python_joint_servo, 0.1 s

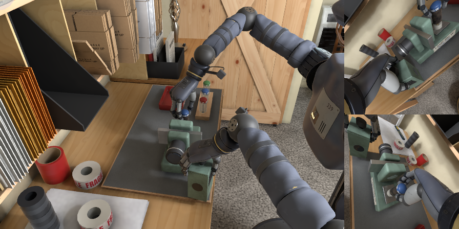R joints 116 43 -111 107 -89 47 -155, 548 -105 148, 1 1 -100, 76 65 1, 26, tips 14 25 124, 24 67 126, 5 66 126, -10 43 56, -22 41 51. L joints 100 52 -92 125 67 -71 59, 492 136 126, 0 0 -100, -95 31 0, 53, tips 15 -14 124, 20 -82 125, 4 -82 125, -13 -82 122, -27 -82 109. Torso joints 756. Base. Camera 520 702 751, 7 -80 -60, -100 -6 -4
right.servo_j([2.024, 0.758, -1.946, 1.868, -1.545, 0.817, -2.697])
right.gripper.move(0.026)
right.move_thumb(0.014, 0.025, 0.124)
right.move_index(0.024, 0.067, 0.126)
right.move_middle(0.005, 0.066, 0.126)
right.move_ring(-0.010, 0.043, 0.056)
right.move_little(-0.022, 0.041, 0.051)
left.servo_j([1.744, 0.909, -1.610, 2.177, 1.172, -1.230, 1.038])
left.gripper.move(0.053)
left.move_thumb(0.015, -0.014, 0.124)
left.move_index(0.020, -0.082, 0.125)
left.move_middle(0.004, -0.082, 0.125)
left.move_ring(-0.013, -0.082, 0.122)
left.move_little(-0.027, -0.082, 0.109)
torso.move(0.756)
base.move(0.000, 0.000, 0.000)

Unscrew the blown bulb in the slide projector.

right.servo_j([2.049, 0.739, -1.967, 1.891, -1.618, 0.845, -2.529])
right.gripper.move(0.030)
right.move_thumb(0.014, 0.023, 0.124)
right.move_index(0.024, 0.070, 0.126)
right.move_middle(0.005, 0.069, 0.126)
right.move_little(-0.021, 0.041, 0.052)
left.servo_j([1.745, 0.910, -1.609, 2.178, 1.172, -1.232, 1.038])
left.gripper.move(0.038)
left.move_thumb(0.017, -0.069, 0.100)
left.move_index(0.021, -0.049, 0.117)
left.move_middle(0.004, -0.063, 0.121)
left.move_ring(-0.012, -0.075, 0.121)
left.move_little(-0.026, -0.079, 0.110)
